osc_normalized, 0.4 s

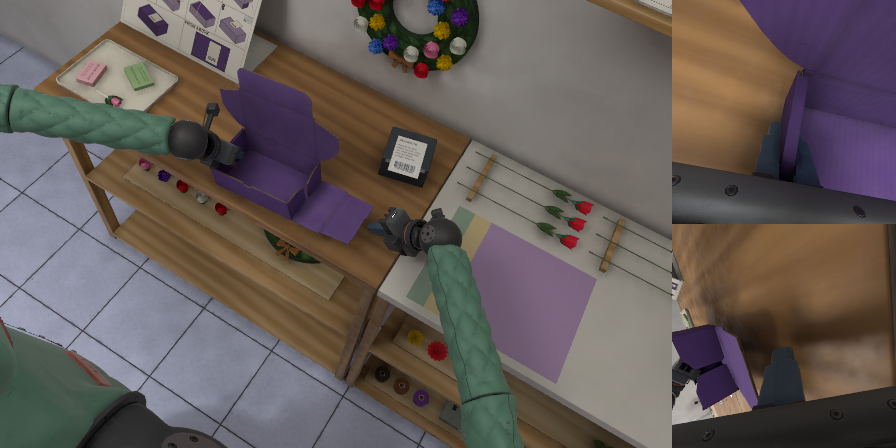R 785 -216 835, 17 72 -67, -3 -68 -73, 0. L 800 178 830, 61 -15 -78, -5 -99 16, 9. Base. Camera 83 -366 1987, 49 17 -85, 47 -88 10

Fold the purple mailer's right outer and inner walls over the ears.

[0.002, 0.009, 0.002, 0.000, 0.000, 0.000, 1.00, 0.001, 0.009, -0.004, 0.000, 0.000, 0.000, 1.00, 0.000, 0.000, 0.000]
